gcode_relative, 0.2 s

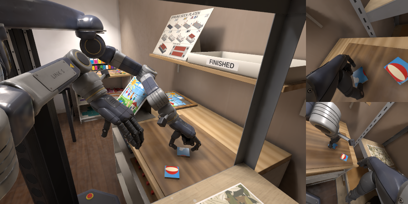R 343 -81 174, 0 0 -100, 100 0 0, 96, tips 15 -12 123, 21 106 124, 4 106 125, -13 107 122, -28 104 102. L 526 95 28, 0 0 -100, -99 -10 0, 36, tips 15 -12 112, 15 -82 113, 6 -44 74, -10 -40 66, -22 -39 59. Base. Camera 535 -444 458, -23 89 -39, 97 26 1

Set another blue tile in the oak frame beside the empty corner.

T2 G91 G1 X-0.2 Y0.0 Z-2.4 A0.0 B0.0 C0.0 S36.1
